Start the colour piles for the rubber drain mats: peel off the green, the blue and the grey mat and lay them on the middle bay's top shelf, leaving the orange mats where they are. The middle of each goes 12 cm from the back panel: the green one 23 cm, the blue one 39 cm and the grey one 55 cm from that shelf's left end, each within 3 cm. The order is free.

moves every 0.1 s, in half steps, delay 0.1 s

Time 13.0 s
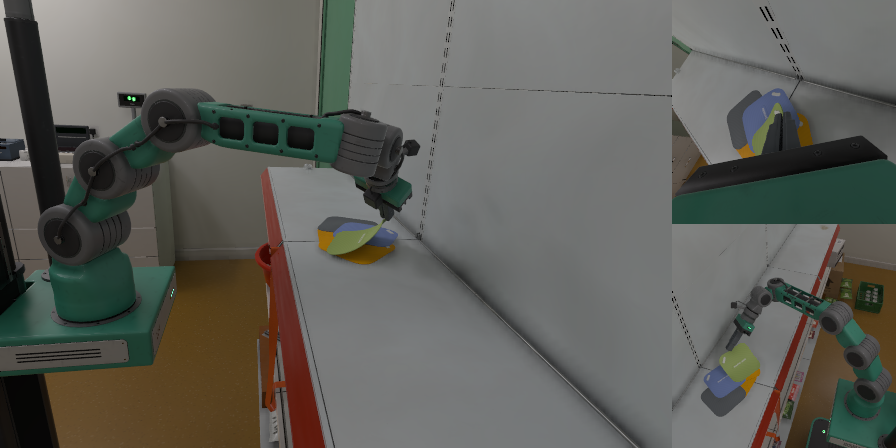C519 R533570470522569569579529446002e437518420

R507452474491526493500
R505444468490532491500
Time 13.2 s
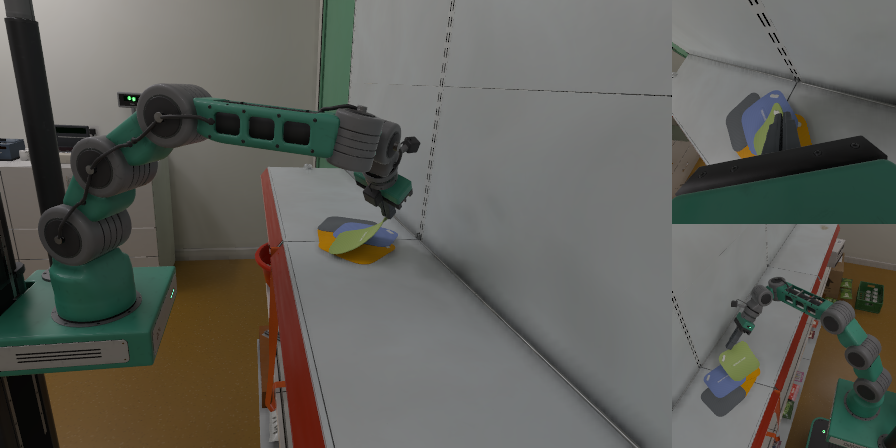C519 R534568469526570567576528441002e434516421

R508440465488536492500
R508440465488538490500
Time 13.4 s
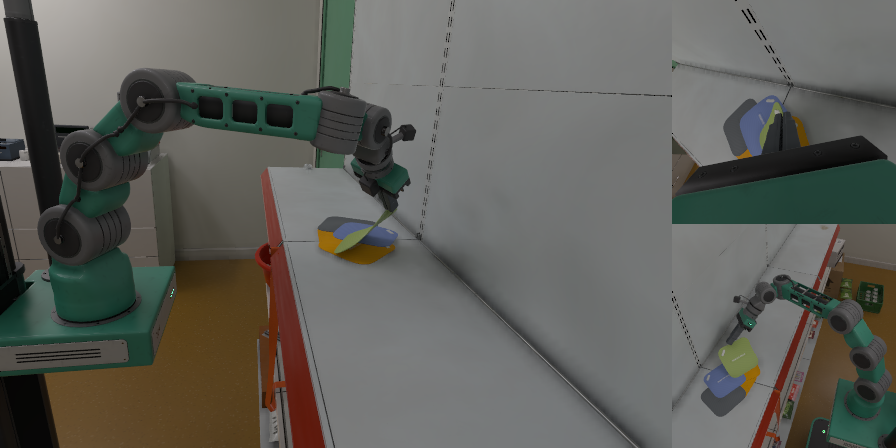C519 R535563466535571562570524433002e427510423

R510446464488536490500
R510452464488536490500
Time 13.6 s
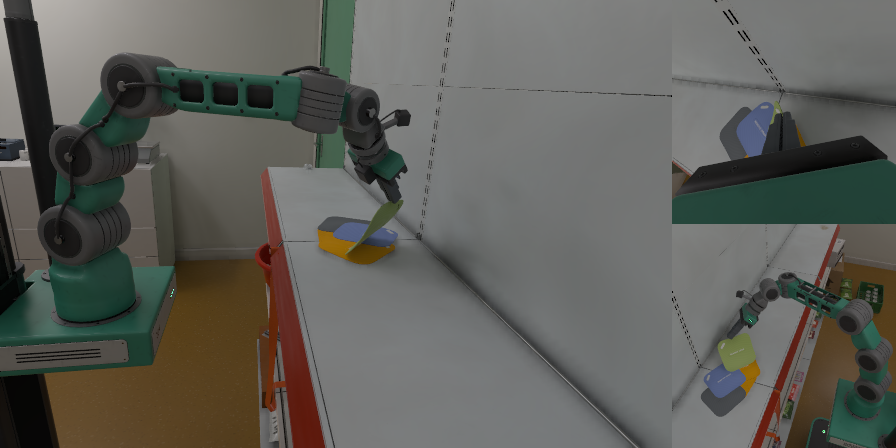C519 R536556461547572552560518422002e415504426

R510462462488538492500
R508472463488538492500
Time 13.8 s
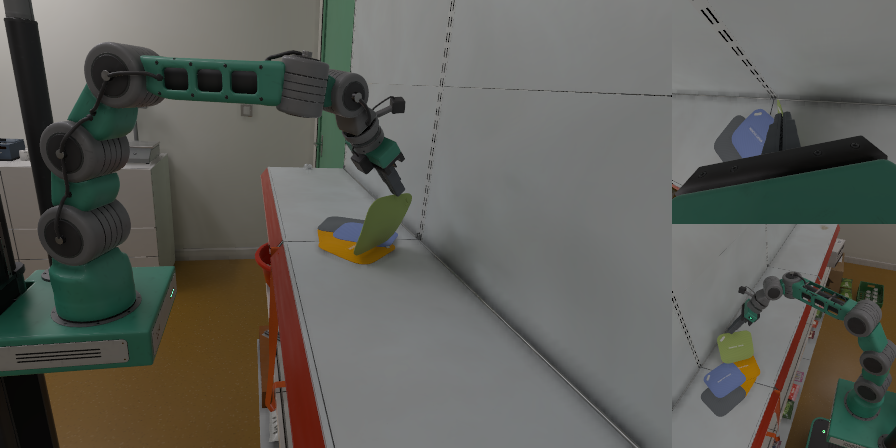C519 R537551458555572543551513415002e409501428

R507484461488538492500
R507496457488536490500
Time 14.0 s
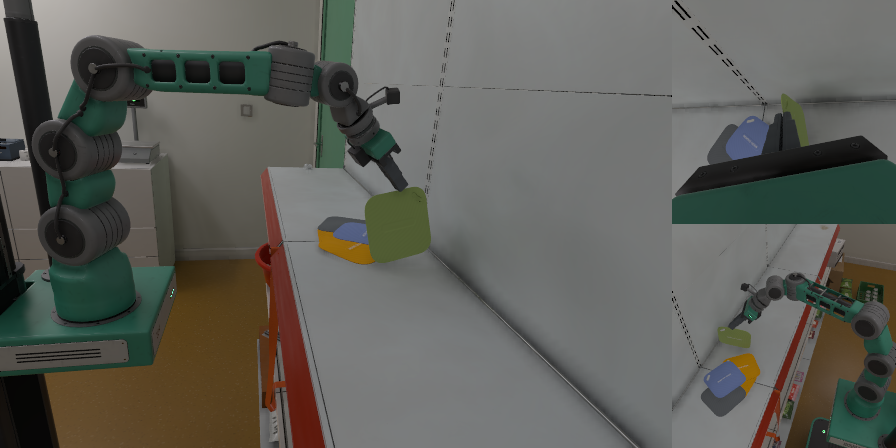C519 R537549454562572533540508409002e403500430

R510514441488532492500
R515528424491524493500
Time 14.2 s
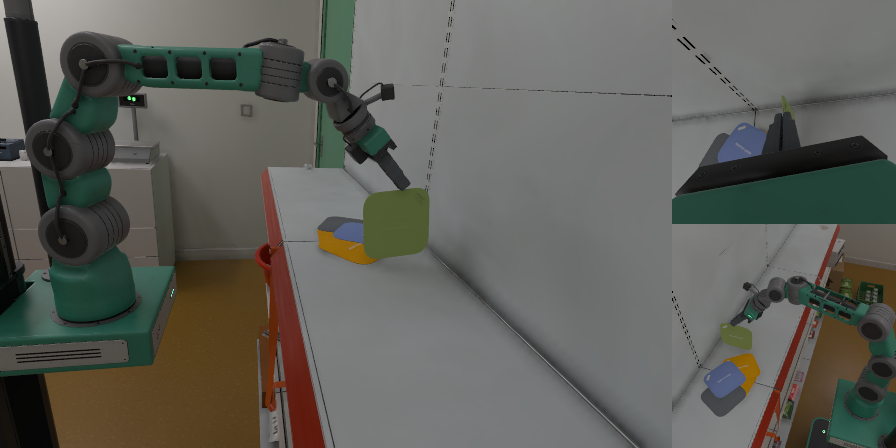C519 R538549450567571523529504404002e400499431

R518538416494514496500
R518546416
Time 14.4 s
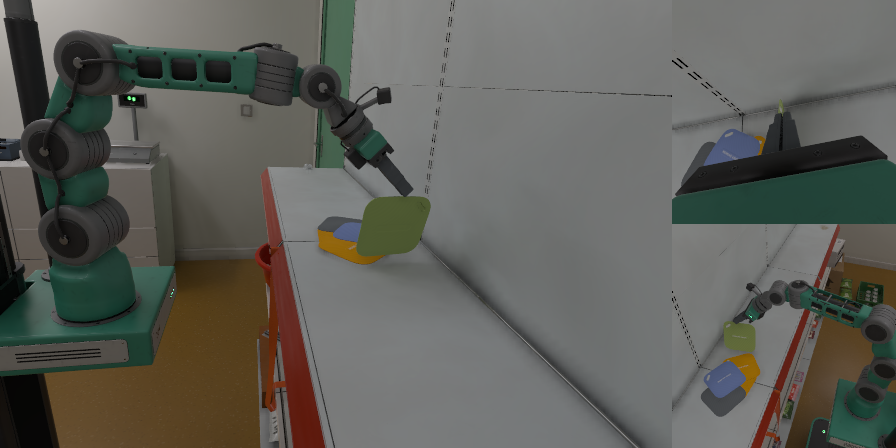C519 R539552442570570516522501402002e400499430

R518548423500502500500
R517552425
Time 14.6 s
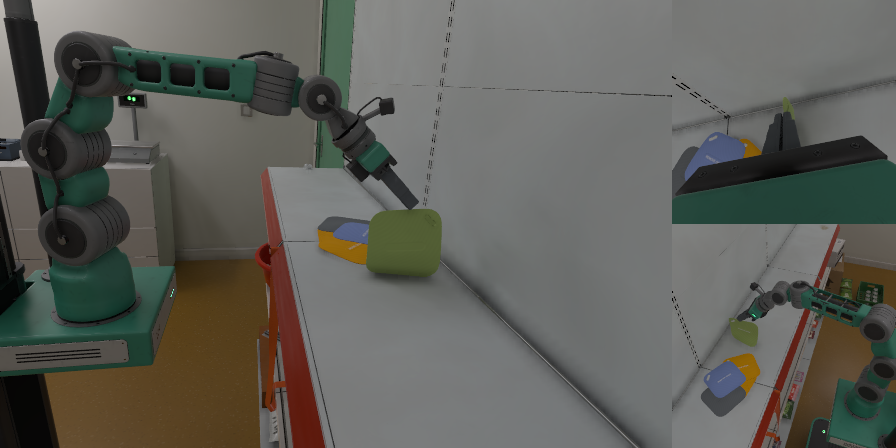C519 R541555436570570515521500402002e401500429

R515556431
R513564438
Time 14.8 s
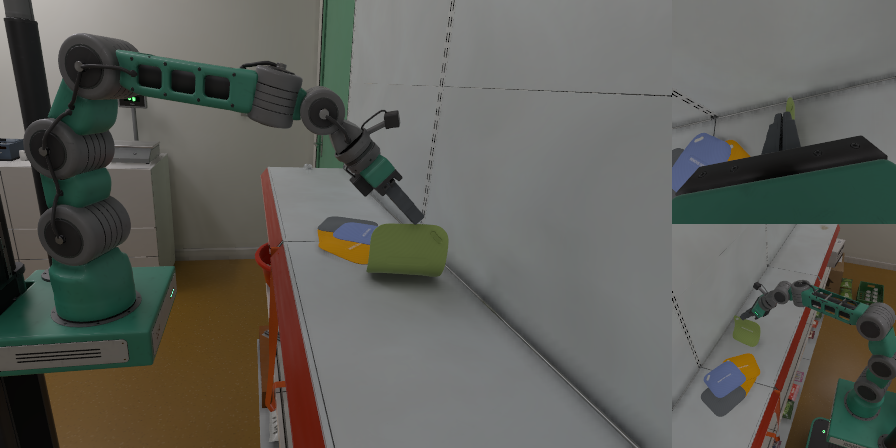C519 R543562426570570515520500402002e405501427

R510568447
R509574456
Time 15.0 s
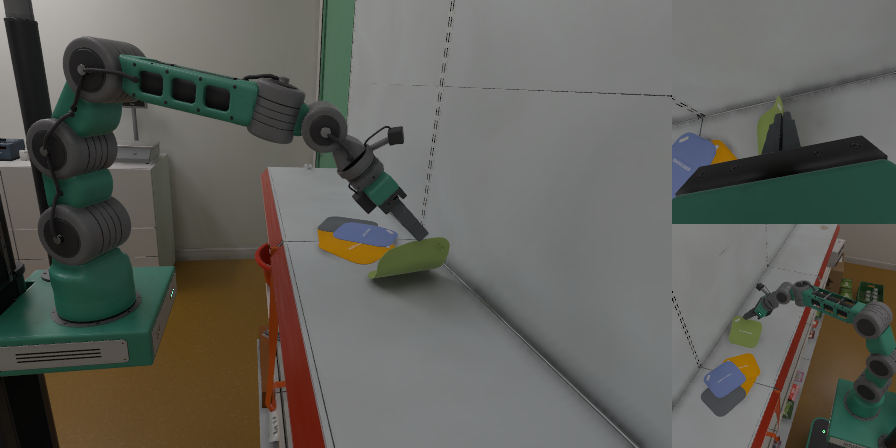C519 R544568420570570515520500402002e408503425

R506576466
R507576472500500500529
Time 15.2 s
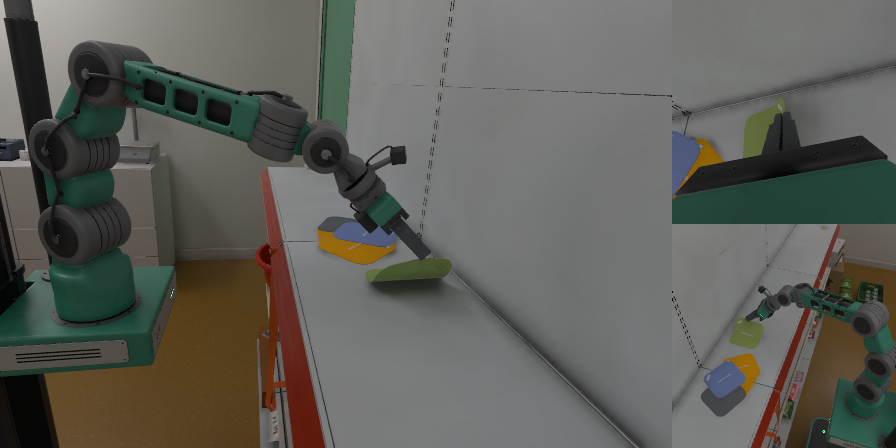C519 R545575416570570515520500402002e410504423

R504570477
R504558482
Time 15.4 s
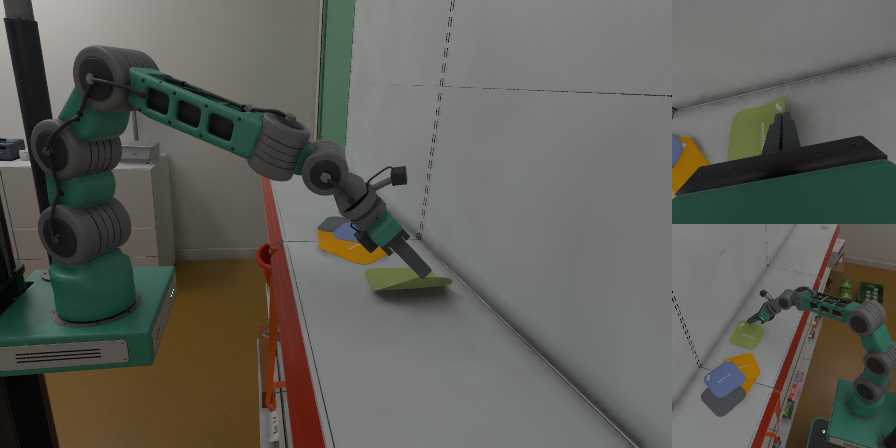C519 R545583414570570515521501402002e413506422

R500534489
R500512496
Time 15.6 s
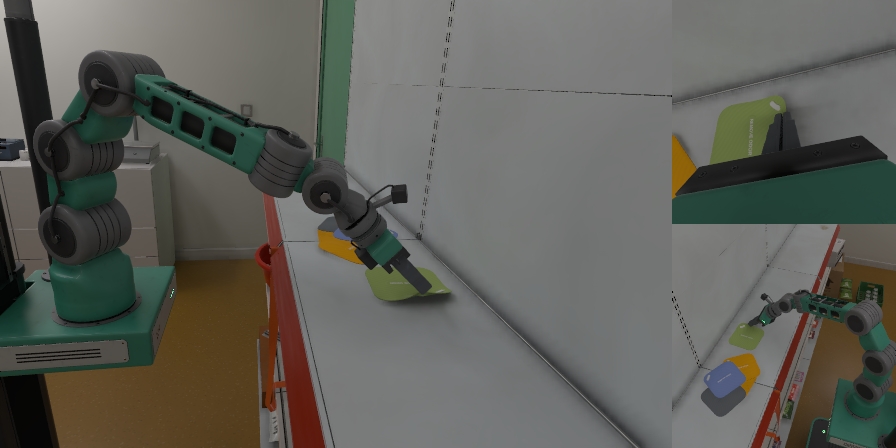C519 R545587412570570515521501402002e414507421

hold
R500500500
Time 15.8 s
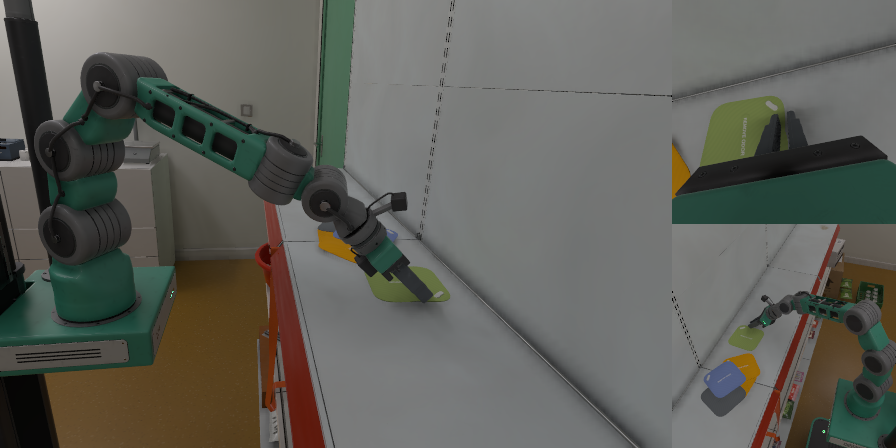C519 R546589412570570515521501402023e415507421

hold
hold
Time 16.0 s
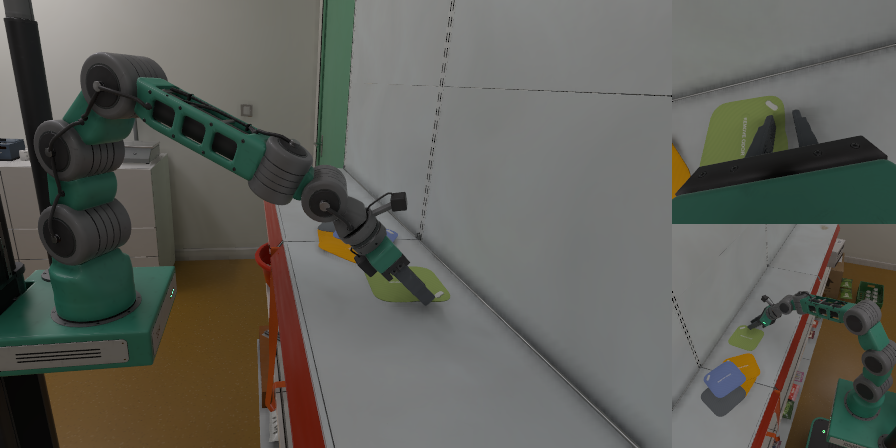C519 R546589412570570515521500402031e415507421

hold
R499482515500496500506
R498462535503490501513
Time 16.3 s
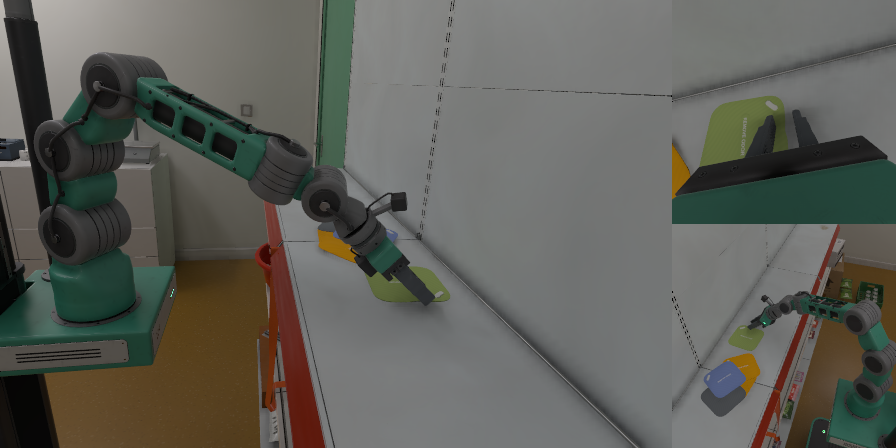C519 R546589412570570515521500402031e414507421

R498448563504480505500
R497448584507474506514
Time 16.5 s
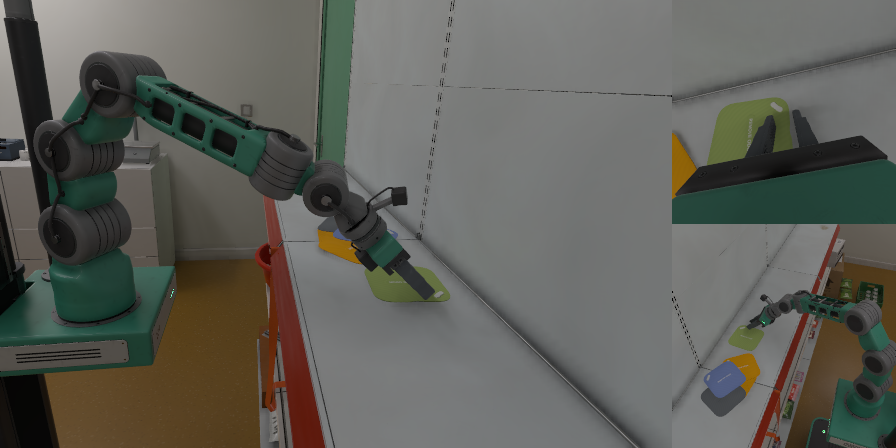C519 R545584416569570519525501403031e414506422

R496464599507468508500
R494482605509464507500
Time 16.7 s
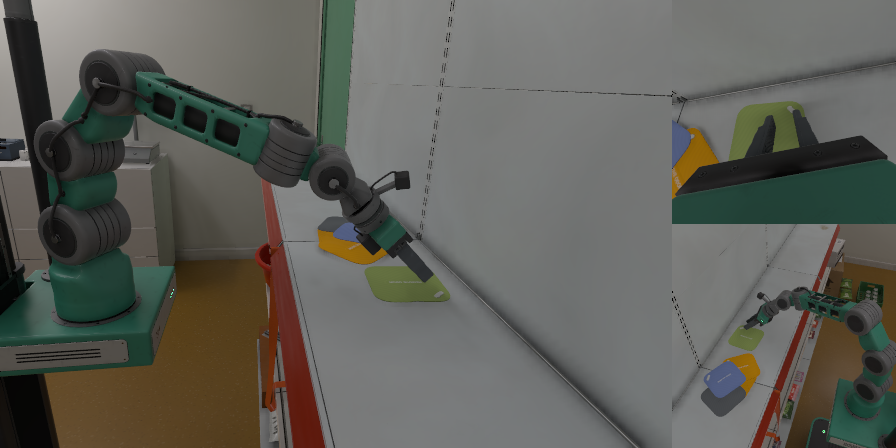C519 R545580423566571524531503405036e414506422

R492496605509464507500
R494500605509464507500
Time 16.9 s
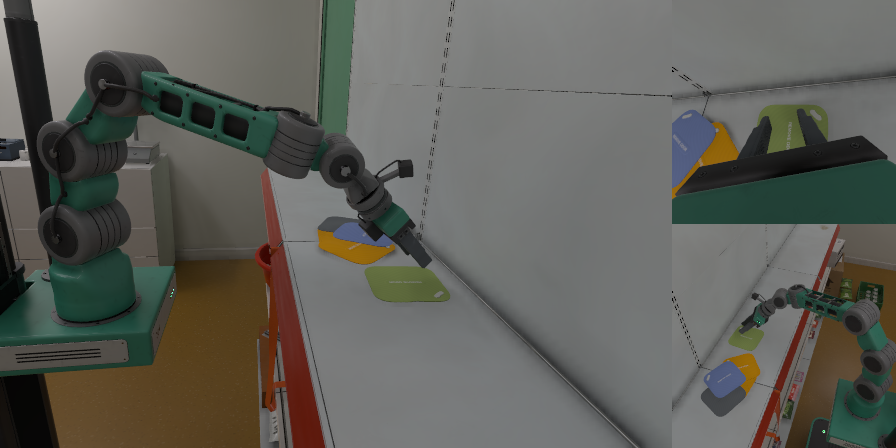C519 R545578435559572536545508411045e418507422

R492500605510464509500
R491502603510464509500
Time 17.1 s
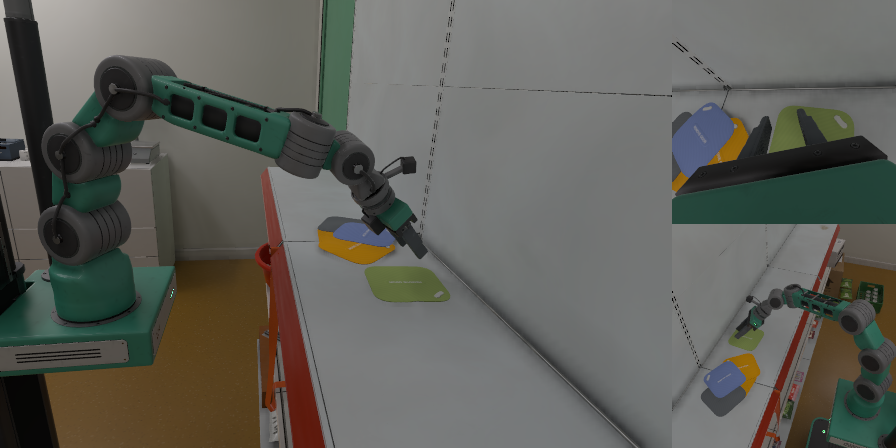C519 R544578443555572543552510415045e420508422

R491502602509464507500
R490500606509462507500
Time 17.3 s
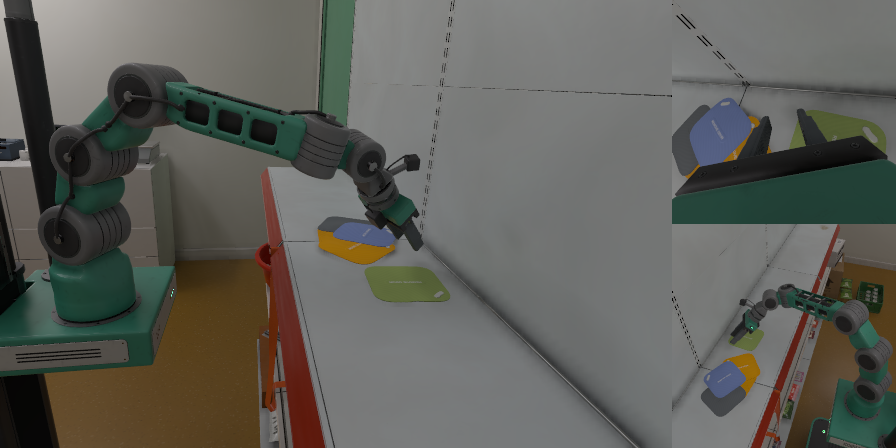C519 R543578456545572553564515425045e428512423

R492500605510462509500
R491504603510464509500
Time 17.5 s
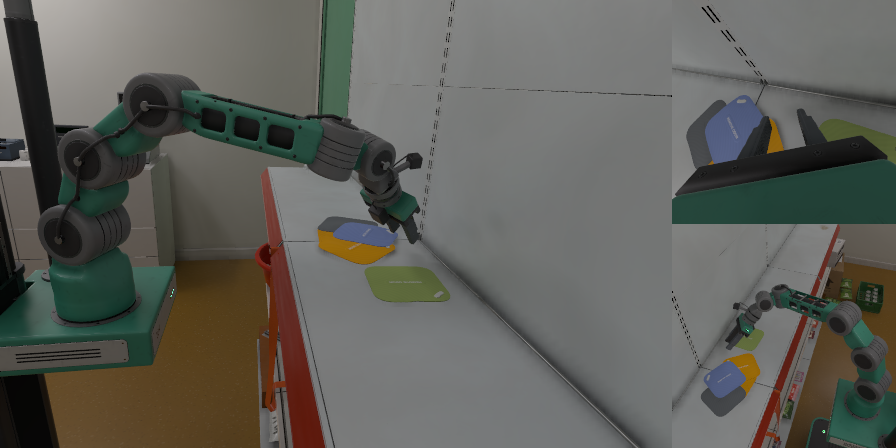C519 R542578466536572559572519434045e435517423

R493516601509468507500
R491528597508472505500
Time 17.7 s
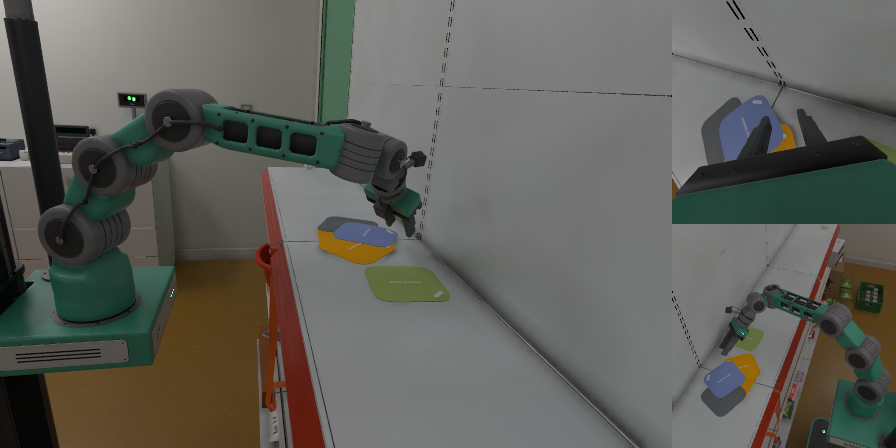C519 R542578476526571565579523443045e442523425

R494540575506482504500
R497540550
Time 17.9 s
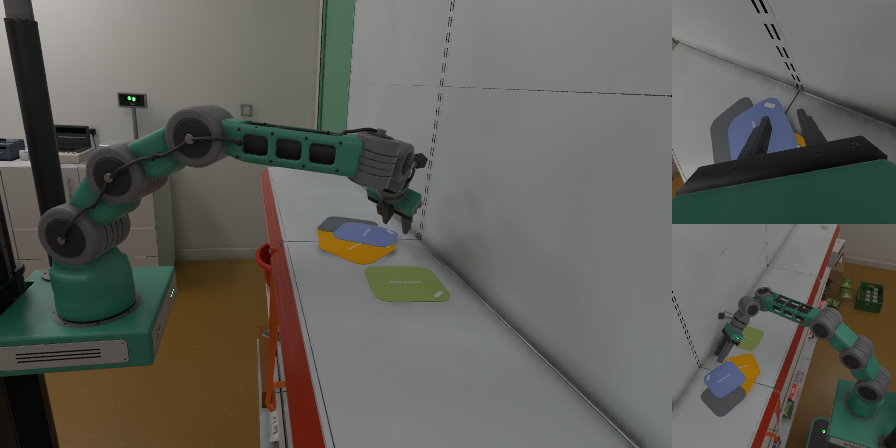C519 R541581483521571568582525449045e445527426

R498524522502498499500
hold
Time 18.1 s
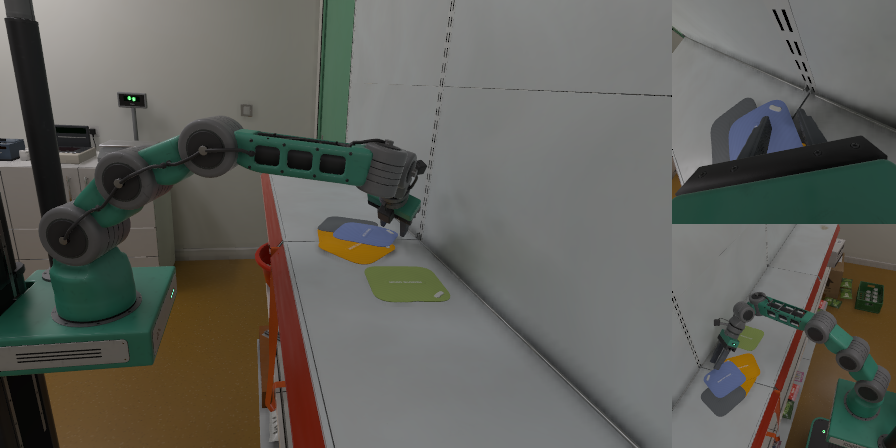C519 R541585489517570569584526452045e448530428

R502502499
R502500499
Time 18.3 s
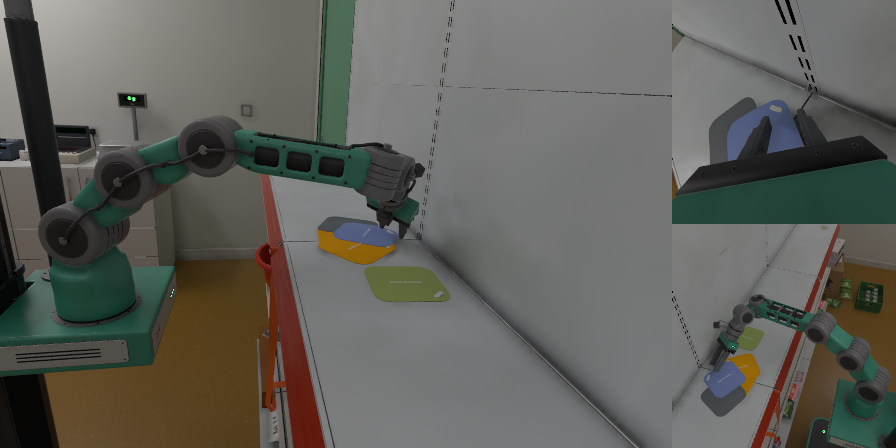C519 R541586490517570570584526453045e447530428

hold
R498500501
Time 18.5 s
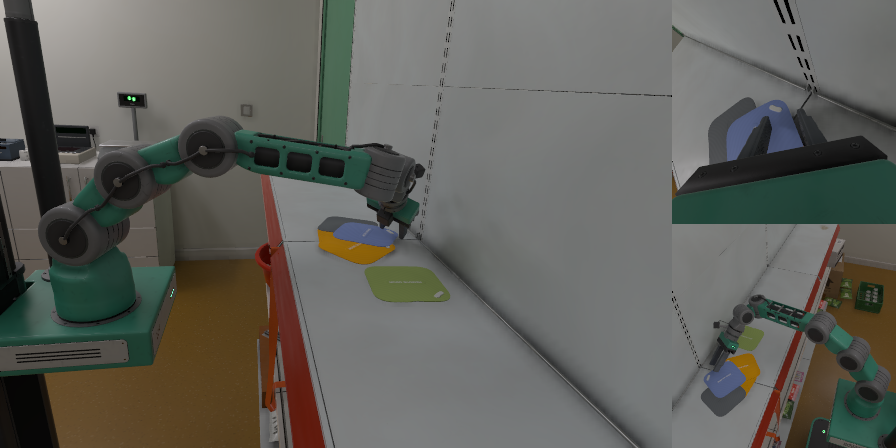C519 R541586490518570570584526453045e447530428

R494504502503498501500
R494508502
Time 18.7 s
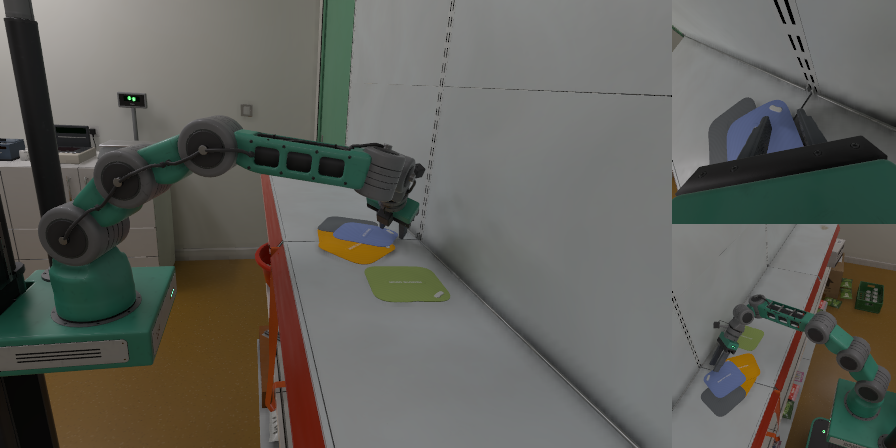C519 R540586490517569570584526453045e447530428

R498510501
R500512500
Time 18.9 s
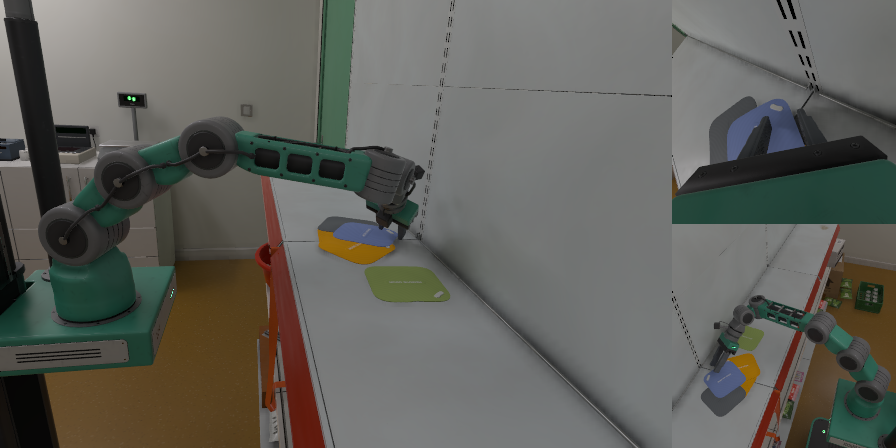C519 R540587490517569571584527454045e448530428

R498512501
R500514500
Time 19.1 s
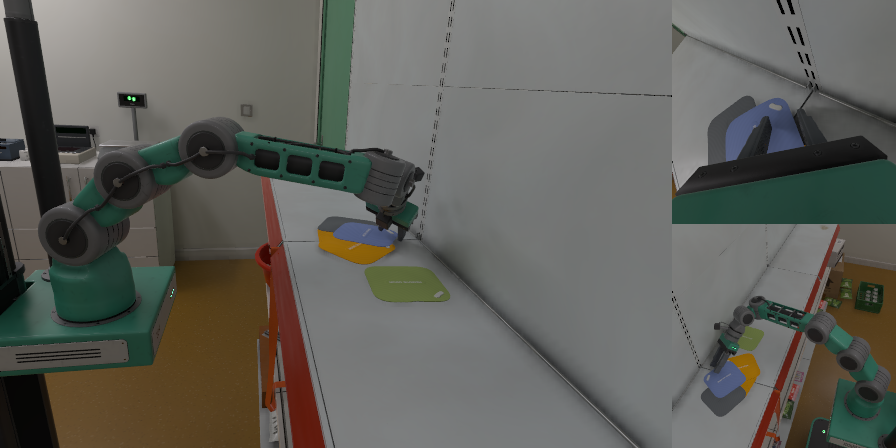C519 R540588490517569571584527454045e448530428

R500500500
hold
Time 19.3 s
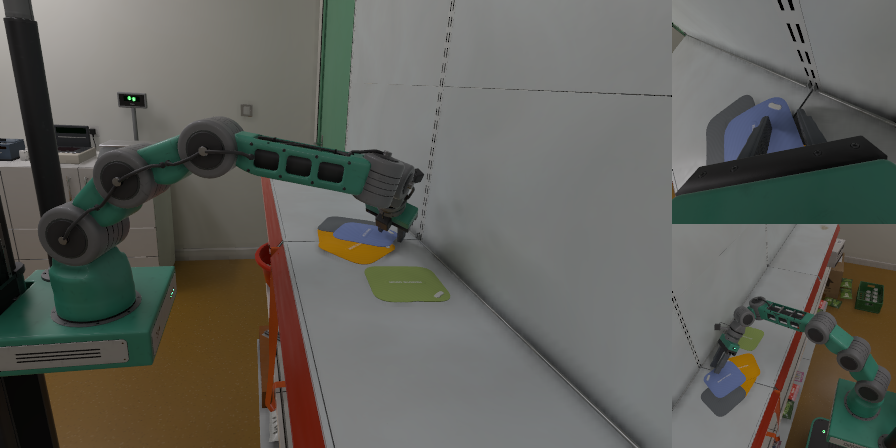C519 R540589490517569571585527454044e447530428

hold
hold
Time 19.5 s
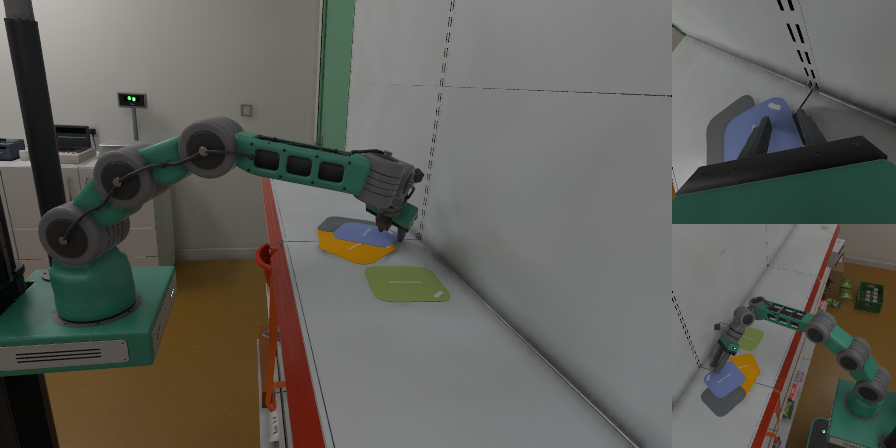C519 R540589490517569571584527454045e448530428

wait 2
R498500501
R492500503
R485502506
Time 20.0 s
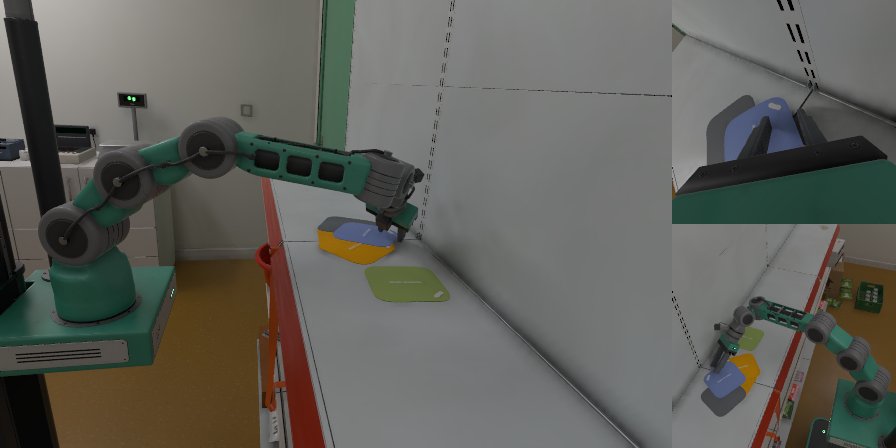C519 R540589490517569571584527454045e448530428

R482502509
R483500511500500500490
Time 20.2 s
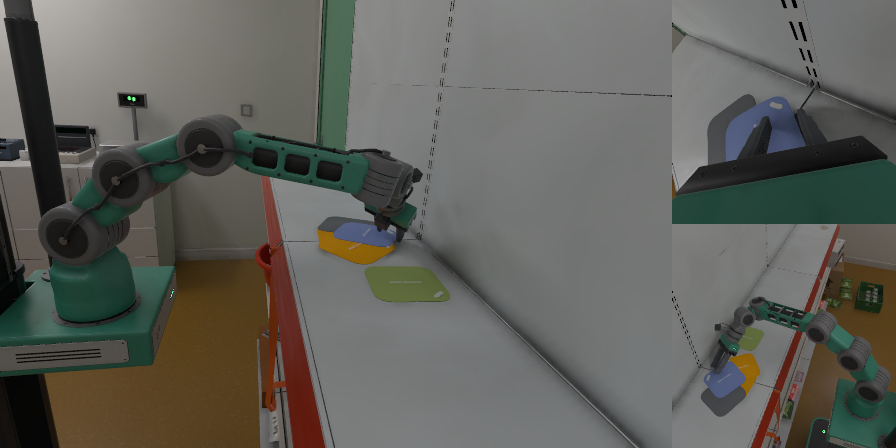C519 R539589491517569570584527454045e445528429

R486496509
R488492509500500500480
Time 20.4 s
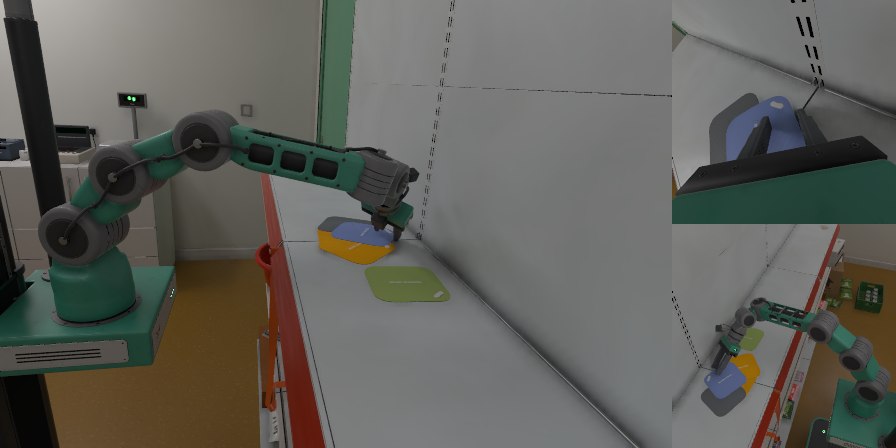C519 R537589492517569571584527454045e444526429

R491488503
R492484503500500500477
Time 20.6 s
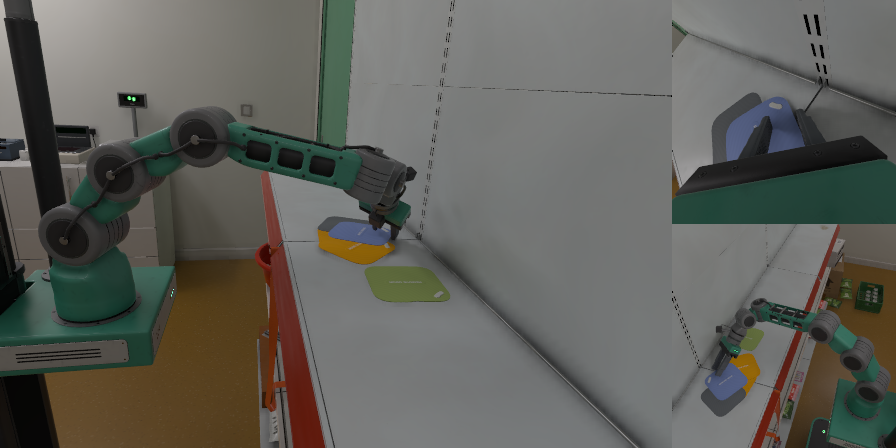C519 R536588493517569570584527454034e443525429

R492484503
R495484504500500500489
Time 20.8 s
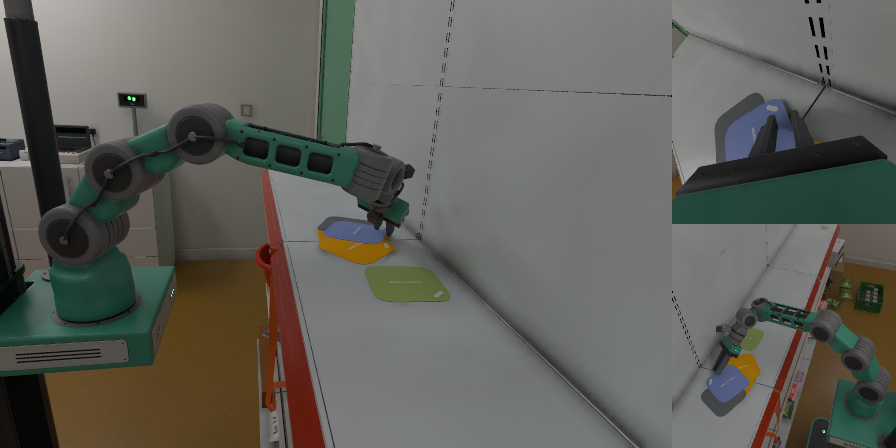C519 R535586493517569570584527454016e442524430

hold
hold
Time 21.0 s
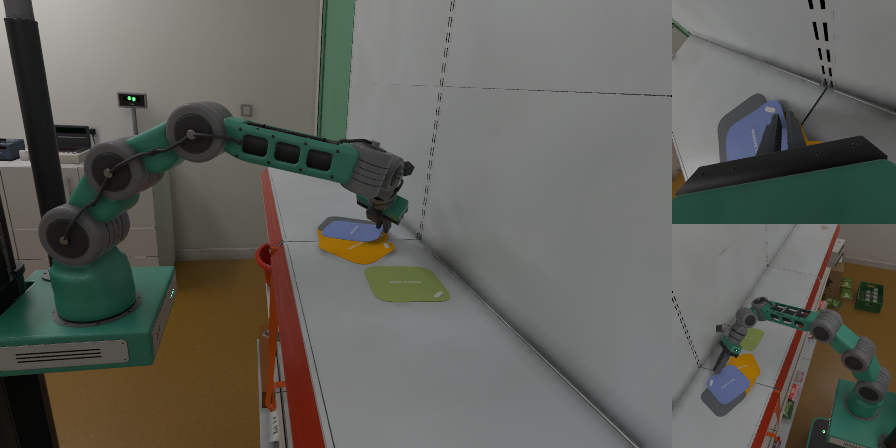C519 R535585493517569570584527454008e442524430

R500500500
hold
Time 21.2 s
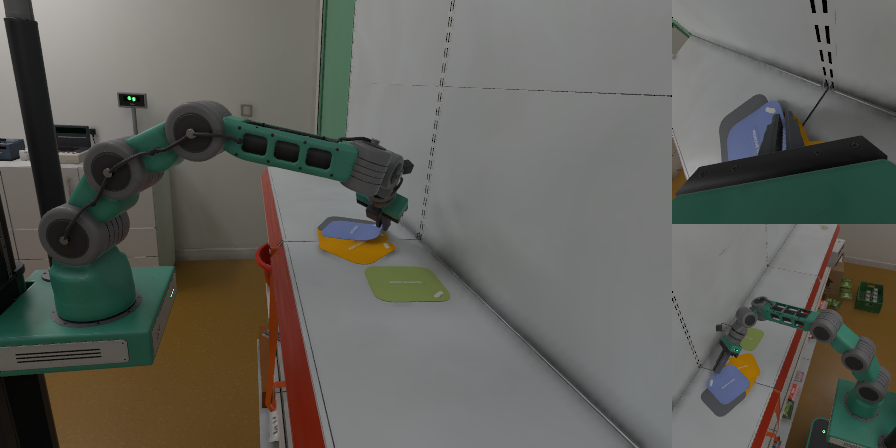C519 R535585493517569570584527454008e442523430

hold
R500500500500500500497
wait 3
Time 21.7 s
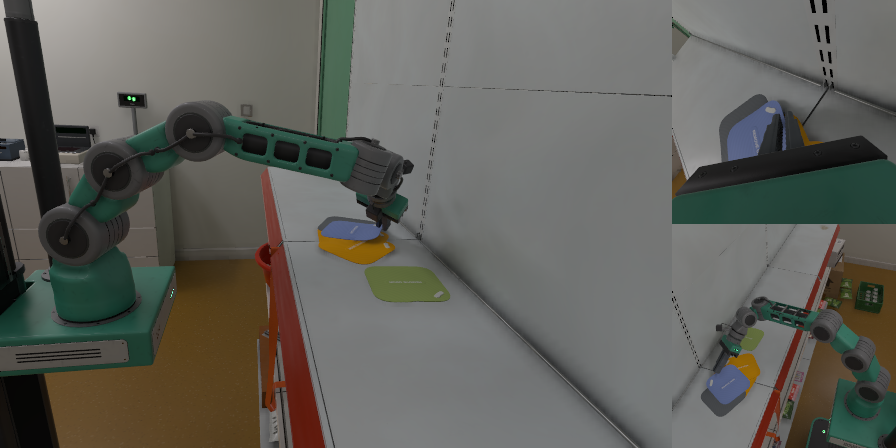C519 R535585493517569570584527454003e442523430

R500500500500500500497
hold
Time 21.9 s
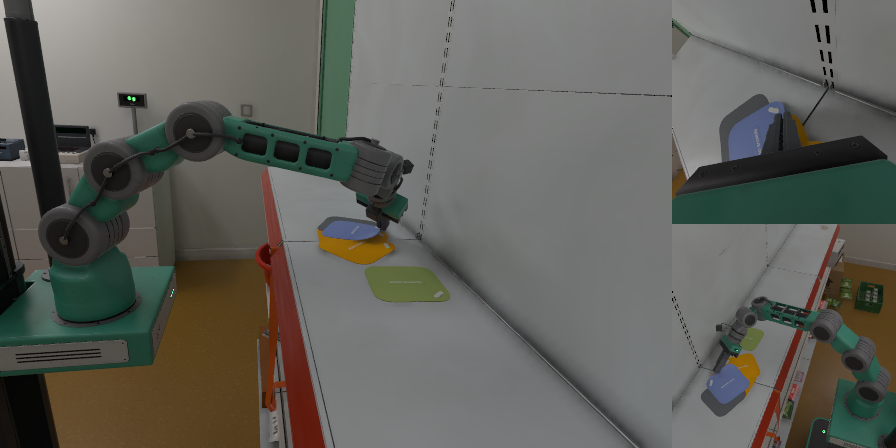C519 R535585493517569570584527454003e442523430

R500490500
R500472500500500500505
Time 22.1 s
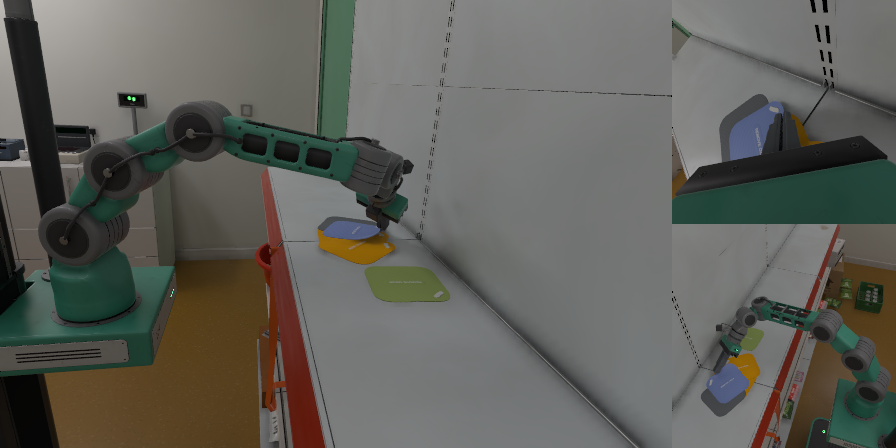C519 R535585493517569570584527454002e442523430

R500450500
R500430500
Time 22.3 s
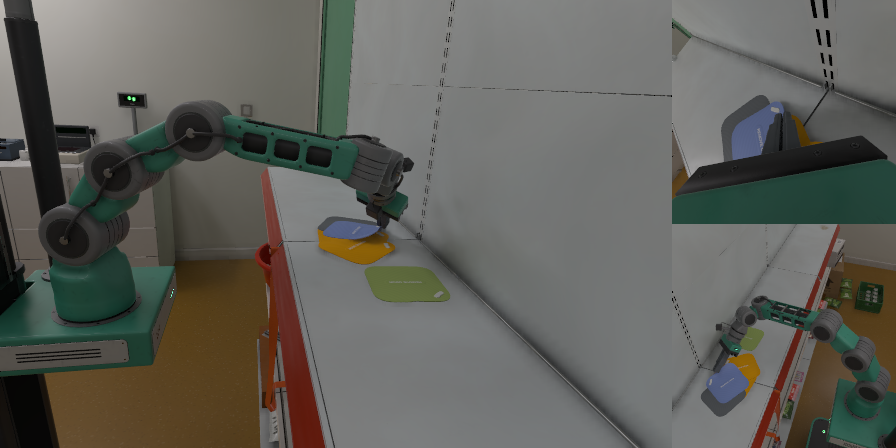C519 R535582493517569570584527454002e442523430

R500432500
R500460500
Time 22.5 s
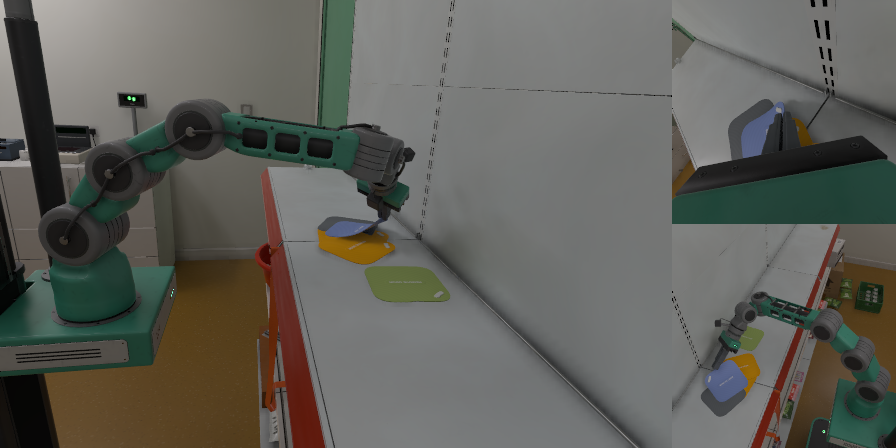C519 R535576493517569570584527453002e442523429

hold
hold
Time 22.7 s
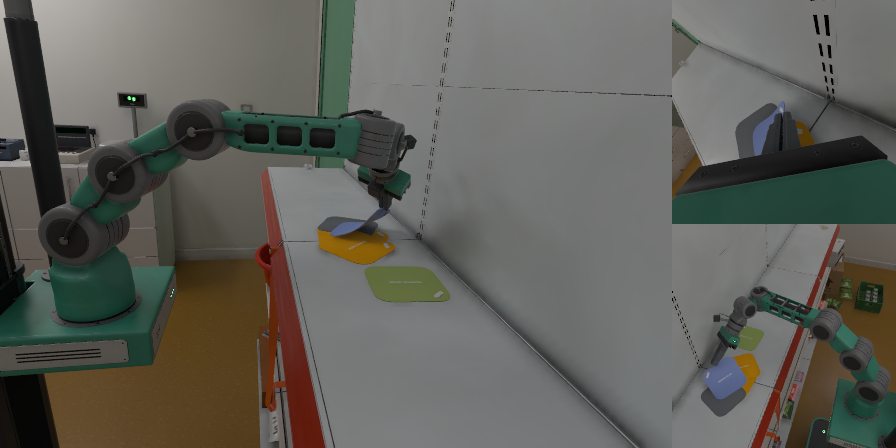C519 R535571493517569570584527454002e443523429

hold
hold
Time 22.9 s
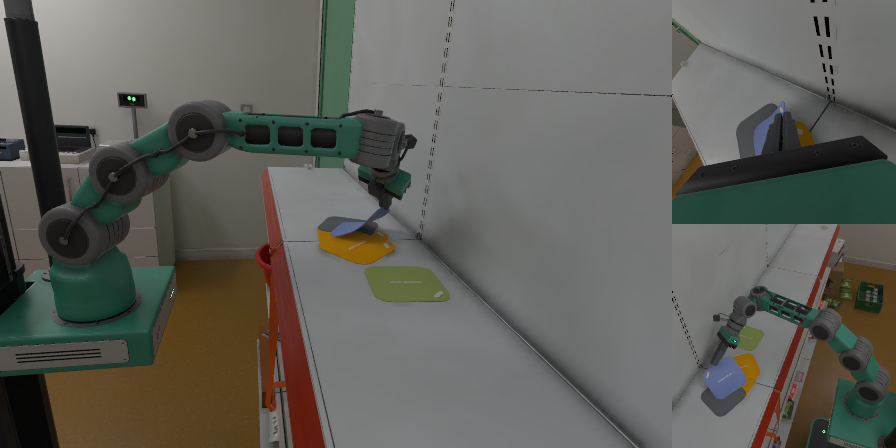C519 R535571493517569570584527454002e443523429

R503480480497506499500
R506460459497512497500
R509436437496518495500
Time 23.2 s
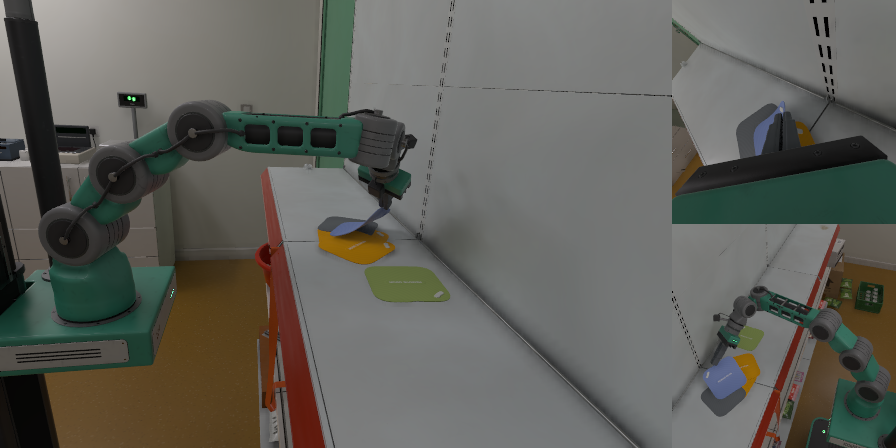C519 R535570492517569570584527453002e442523429

R510430424494522496500
R512430412492526496500
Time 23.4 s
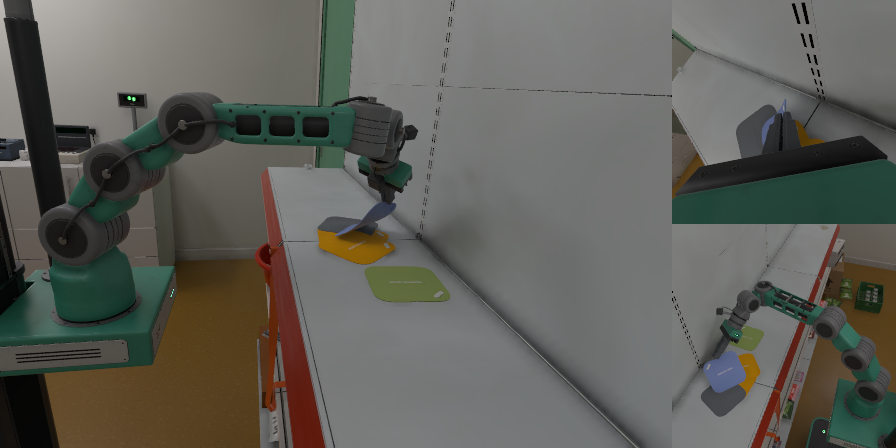C519 R536564487523570568582525448002e439519427

R513436403492528495500
R513448397493530492500
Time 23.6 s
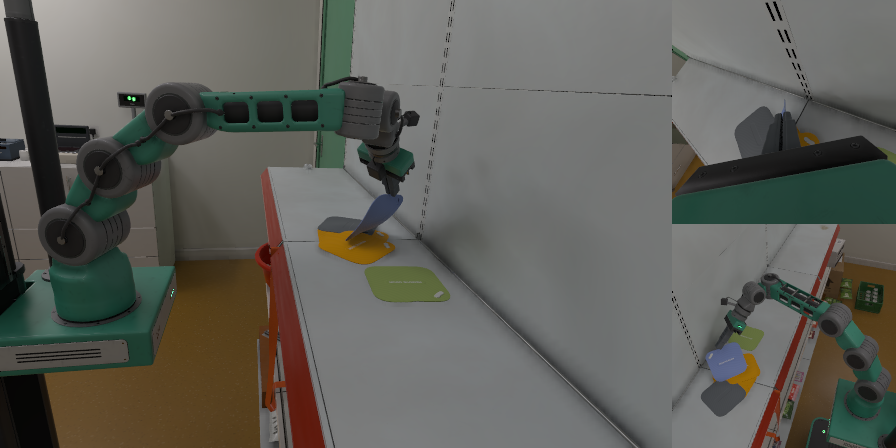C519 R537555476531571563576522438002e433513424

R515460390493532492500
R515476386491534493500
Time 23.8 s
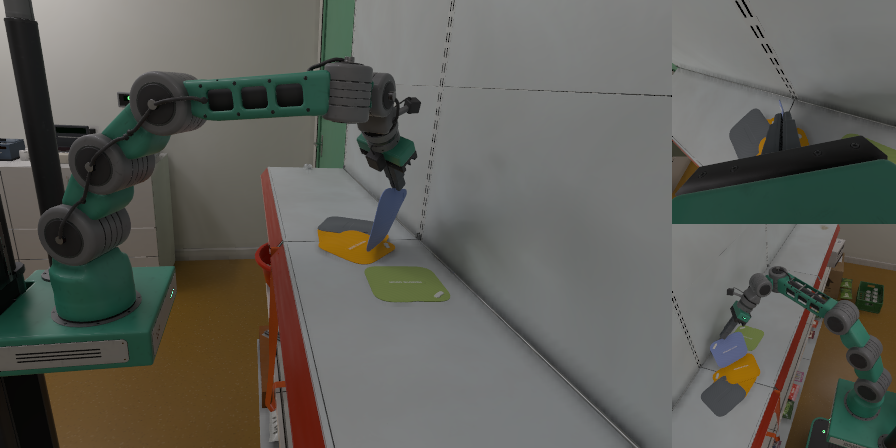C519 R538552468537571559571519432002e430511423

R516486381491536493500
R515496379491536493500
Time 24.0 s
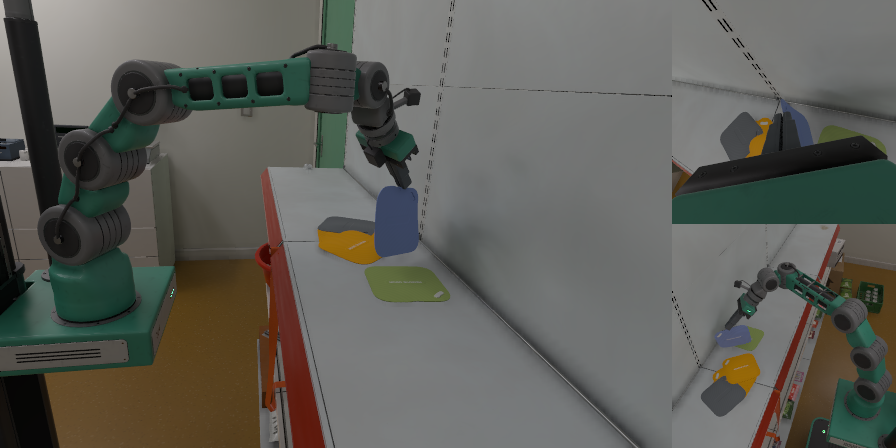C519 R540549454547572551561515422002e421507422

R515498379490536491500
R517500379488536492500
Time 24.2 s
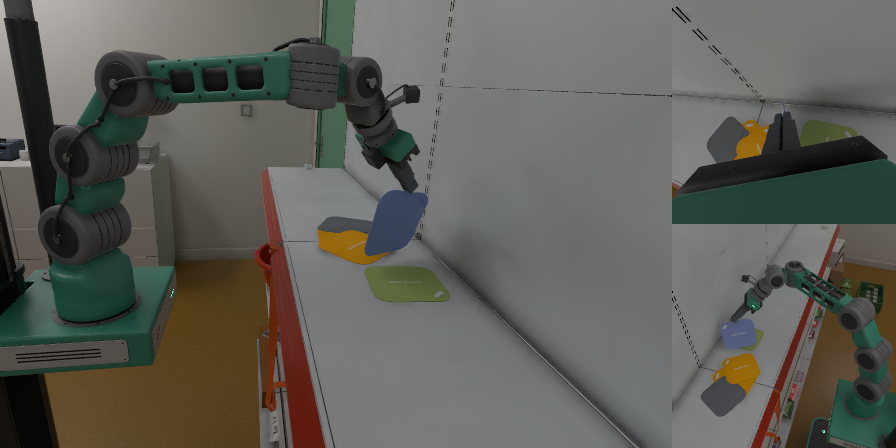C519 R541548442555572543552511415002e416504421

R514502377489538493500
R513502380491536493500
